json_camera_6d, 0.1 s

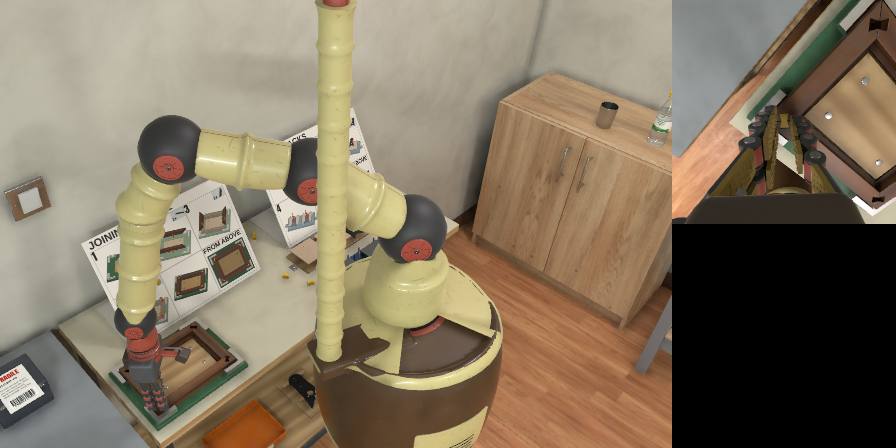R -403 397 1457, -2 76 65, 0 -65 76, 15. Base. Camera 1299, 3 -77 -64
{"arm": {"position": [-0.403, 0.397, 1.457], "rotation": [-1.000, -0.012, -0.012, -0.001, -0.652, 0.758], "gripper": 0.015}, "base": [0.000, 0.000, 0.000]}

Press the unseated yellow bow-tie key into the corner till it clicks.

{"arm": {"position": [-0.403, 0.389, 1.462], "rotation": [-1.000, -0.014, -0.013, -0.001, -0.639, 0.769], "gripper": 0.015}, "base": [0.000, 0.000, 0.000]}
